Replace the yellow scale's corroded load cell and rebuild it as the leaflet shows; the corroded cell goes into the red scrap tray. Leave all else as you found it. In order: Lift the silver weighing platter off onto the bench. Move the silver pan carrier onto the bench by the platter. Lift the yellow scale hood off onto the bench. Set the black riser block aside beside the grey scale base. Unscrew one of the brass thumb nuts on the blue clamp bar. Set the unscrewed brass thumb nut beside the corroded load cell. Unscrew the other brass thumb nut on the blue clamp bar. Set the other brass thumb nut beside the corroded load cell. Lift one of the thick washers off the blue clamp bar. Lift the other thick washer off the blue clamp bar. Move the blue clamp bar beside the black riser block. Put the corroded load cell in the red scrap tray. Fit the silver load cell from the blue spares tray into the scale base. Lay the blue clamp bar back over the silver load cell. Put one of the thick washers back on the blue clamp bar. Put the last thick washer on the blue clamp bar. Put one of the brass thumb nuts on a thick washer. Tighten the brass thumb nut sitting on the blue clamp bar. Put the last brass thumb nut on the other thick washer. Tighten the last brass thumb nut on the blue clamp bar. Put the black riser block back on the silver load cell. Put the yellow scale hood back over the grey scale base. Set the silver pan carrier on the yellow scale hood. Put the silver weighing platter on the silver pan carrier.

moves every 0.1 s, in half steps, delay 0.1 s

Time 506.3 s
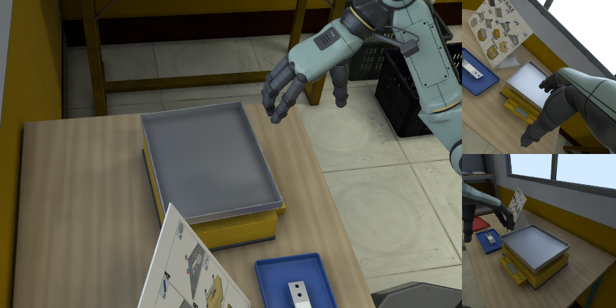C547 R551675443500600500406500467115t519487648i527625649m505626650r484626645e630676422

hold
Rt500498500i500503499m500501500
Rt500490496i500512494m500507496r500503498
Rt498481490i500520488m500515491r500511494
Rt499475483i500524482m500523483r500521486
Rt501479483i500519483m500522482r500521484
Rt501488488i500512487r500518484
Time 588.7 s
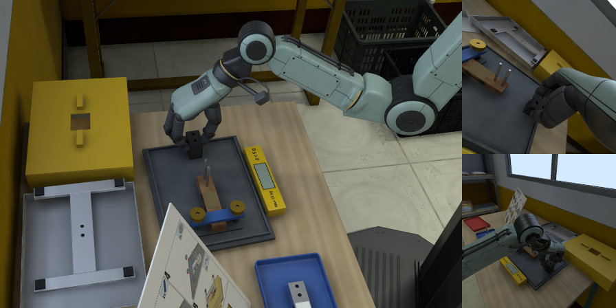C547 R498722462500600500404500473023t520534648i531577650m508577650r486551567e607688463

R500502500t500501500i500499500m500499500
Rt500499500i500501500m500501500
R500502500
Rt500500499i500501500m500501500
Ri500501500m500501500
Rt500496500i500505500m500505500r500500501
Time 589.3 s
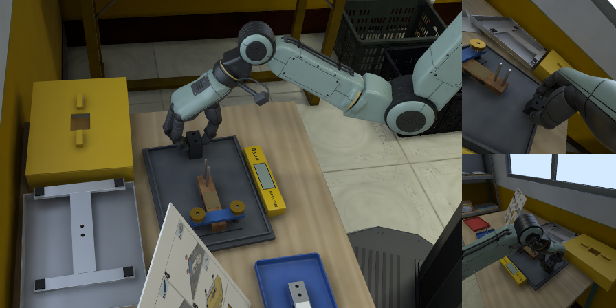C547 R498722462500600500404501473029t520531648i531579650m508579650r486551567e607688463

Ri500506500m500505500r500498506
Ri500504500m500503500r501497508
Rt500499500i500501500r501497508
R500486500t500501500i500499500r500499506
R500460500r500500504
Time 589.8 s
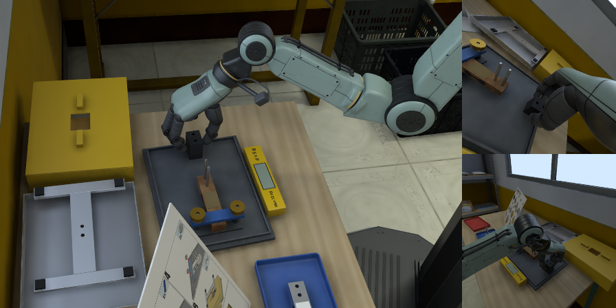C547 R498721462500600500404501473036t519528648i531584650m509583650r487548577e607688463

R500446498
R499448494500502500500r500500502
R502454481500512498500
R503460462500524498500
R503466446500530500500
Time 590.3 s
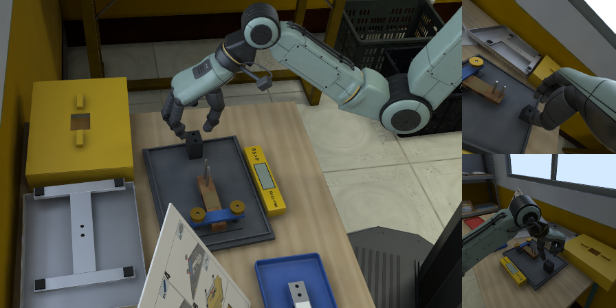C547 R498707458501600500402501483035t520529648i531583650m509583650r486548580e604687461

R506474439500534500500
R506480439500536500500
R506484439500536500500
R506488439500534500500
R505490437500534500500
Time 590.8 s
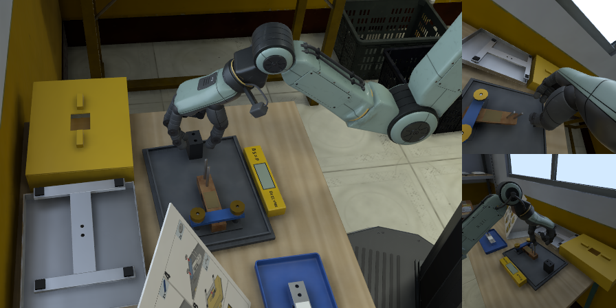C547 R500702441500600500401500517035t520529648i531583650m509583650r486548580e604687453

R503492437500536500500
R504494439500536500500
R506498439500534500500
R506500439500534500500
R506504439500534498500
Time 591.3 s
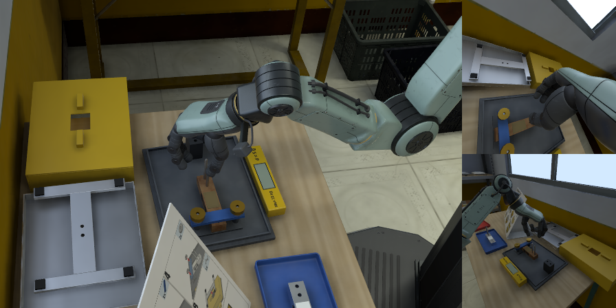C547 R501701423499600500413500549035t520529648i531583650m509583650r486548580e600684443

R503508437500536498500
R503516446502532500500
R503524462500522500500
R503532479500512500500
R502536491
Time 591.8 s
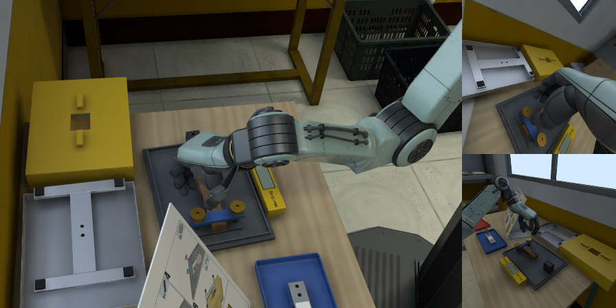C547 R502706411500600501428499570035t520529648i531583650m509583650r486548580e596681434

R500530498
R500516500
R500506502
hold
hold
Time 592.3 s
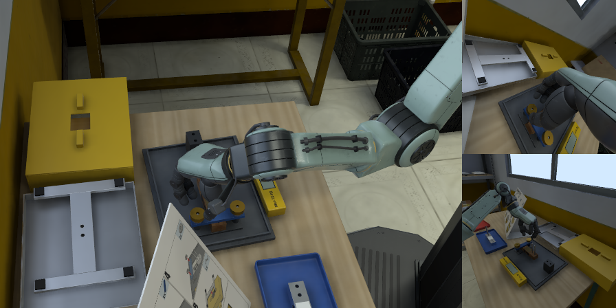C547 R502711411500600500428500570035t520529648i531583650m509583650r486548580e597681435

hold
R500518500498500499500
R500534502t500501500i500498500m500498500
R500534502t500505500i500495500m500495500
R500524500t500508500m500495500
R500512500t500504500i500495500m500494500
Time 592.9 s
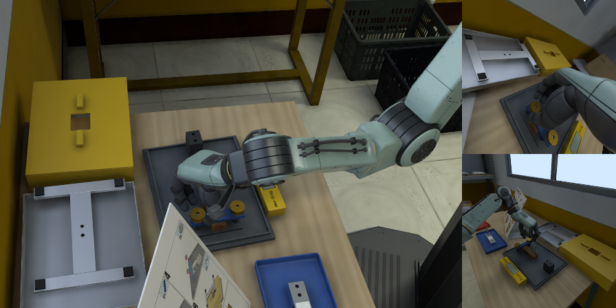C547 R502717411501600500428501570029t520532648i531580650m508580650r486548580e598682436

Rt500503500i500495500m500495500
Ri499499499m500498499
R500500500500496500500t501508498i499497499m499497498r500501497
R500500500500468500500t501514496i499495498m499495497r500500496
R500500502500438500500t501511497i499496499
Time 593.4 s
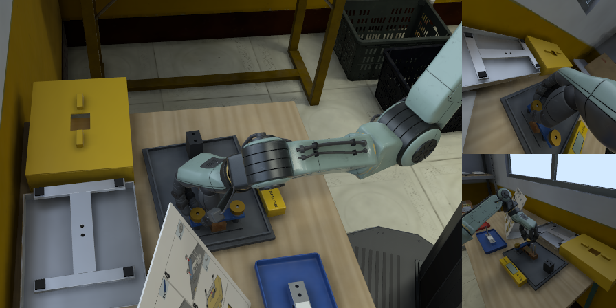C547 R502718411501600500425501566022t520536648i530576649m508577650r486549578e600683438

R501498504498428500500t500511497i499496499r500500497
R499498502499428502500t500513497i499495499m500494498r500500497
R499500502499432502500t499514496i499493498m500493498r500500497
R499498502499434502500r500501497
R499498502498434500500r500501497
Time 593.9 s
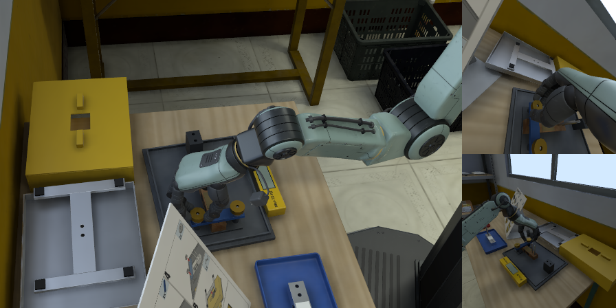C547 R502718411501600500400501506020t521536648i530576649m508576649r486548573e608687447

R499500502498432500500t498515495r500501497
R499500502499432502500
R499498502498434500500r500501497
R497498503500434500500
R496500501500434500500
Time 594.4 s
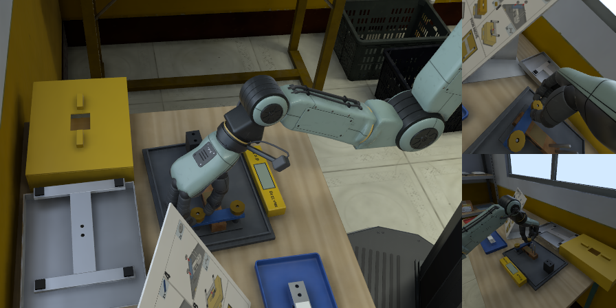C547 R502718411500600500417500444020t520537648i530576649m508577650r486550569e603686451

R496498501498432500500t498514496m500493497r500502499
R497498503498426499500
R496500501500424498500
R496500501500420500500
R496498501500416500500
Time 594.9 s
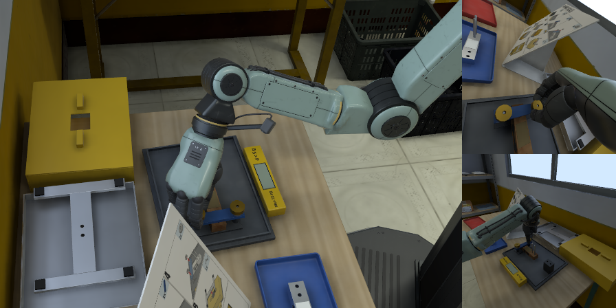C547 R502718411500600500472500404020t520536648i530575649m508576649r486552567e587679453

R496498501500416498500
R496500499500416498500
R496498499500418498500t498513497i500495499m500494498
R496498499500440500500t499506498i500498499m500497499
R498498499500468500500t500499500i499500500m500499500
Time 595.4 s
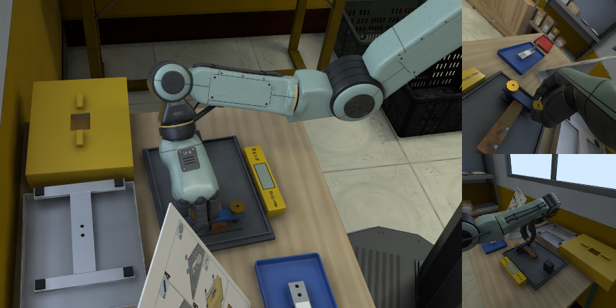C547 R502718411500600499547499412020t520537648i531576650m508577650r486552567e567664448

R498498500500510500500i499500500m500501500
R498500500500554500500t499499500i500501500
R500500500500576500500m500501500
R500500500500582498500t500498500i500501500m500502500
R500500502500584498500t500497500i499502500
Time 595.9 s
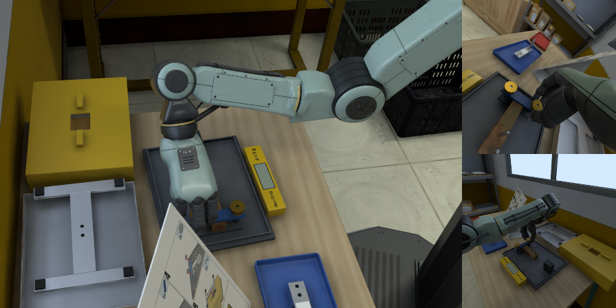C547 R502718411500600500514500401025t519534648i531578650m508578650r486552567e578674452

R502500501500582500500
R502500500500580502500t500499500m500501500r500499501
R502500500500576502500m500501500r500498505
R502502500500572500500t500499500i501501500m500501500r500499506
R502502500500570500500m500501500r500499506
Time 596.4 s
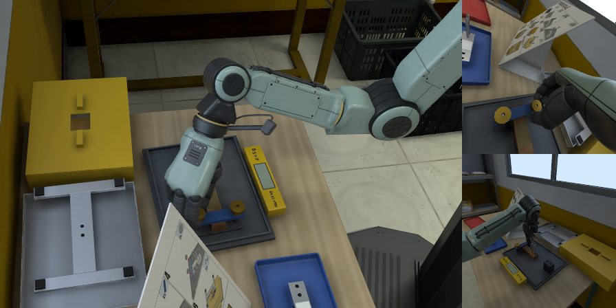C547 R502717412501600499441500419029t519532648i530580650m508581650r486551570e598685452

R502502500502568500500r500499506
R501500498502566500500t500499501r500498505
R501500498502566501500r500499504
R500500498502566501500r500499503
R502502500502566500500t500501500m500499500
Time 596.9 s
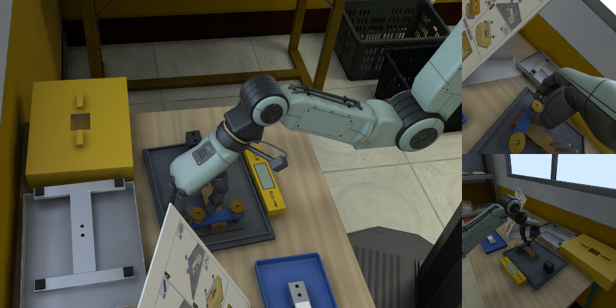C547 R502717411501600499404500472031t519531649i531581650m508581650r486549578e607688449

R502502500502566500500t500505500i500497500m500496500
R500502498502566500500t500506500i500496500m500495500
R500500498502564500500t500506500i500496500m500495500
R500500498502546500500t501500500i500496500m500496500
Rt501504499i500499500m500499499
